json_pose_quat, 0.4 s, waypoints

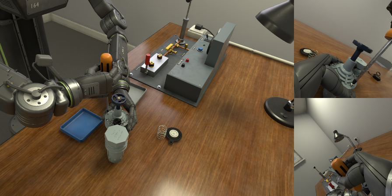R 558 -210 247, -39 91 -13, 92 40 5, 12, tips 13 29 103, 19 52 104, 5 53 104, -8 34 52, -18 33 47. L 601 -223 70, 8 -95 -31, -100 -8 -1, 72, tips 11 1 104, 18 -87 105, 3 -78 106, -11 -77 103, -23 -77 90. Camera 840 -581 566, -29 69 -67, 87 49 12
{"right": {"position": [0.558, -0.210, 0.247], "rotation": [0.543, -0.398, -0.637, -0.376], "gripper": 0.012, "thumb": [0.013, 0.029, 0.103], "index": [0.019, 0.052, 0.104], "middle": [0.005, 0.053, 0.104], "ring": [-0.008, 0.034, 0.052], "little": [-0.018, 0.033, 0.047]}, "left": {"position": [0.601, -0.223, 0.070], "rotation": [0.396, 0.594, -0.549, 0.434], "gripper": 0.072, "thumb": [0.011, 0.001, 0.104], "index": [0.018, -0.087, 0.105], "middle": [0.003, -0.078, 0.106], "ring": [-0.011, -0.077, 0.103], "little": [-0.023, -0.077, 0.090]}}

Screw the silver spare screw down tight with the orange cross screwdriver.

{"right": {"position": [0.563, -0.208, 0.245], "rotation": [0.468, -0.505, -0.551, -0.471], "gripper": 0.000, "thumb": [0.014, 0.046, 0.096], "index": [0.018, 0.043, 0.101], "middle": [0.005, 0.044, 0.100], "ring": [-0.008, 0.034, 0.050], "little": [-0.018, 0.033, 0.045]}, "left": {"position": [0.601, -0.222, 0.069], "rotation": [0.397, 0.596, -0.548, 0.432], "gripper": 0.057, "thumb": [0.012, -0.019, 0.105], "index": [0.016, -0.078, 0.107], "middle": [0.003, -0.065, 0.104], "ring": [-0.010, -0.076, 0.103]}}
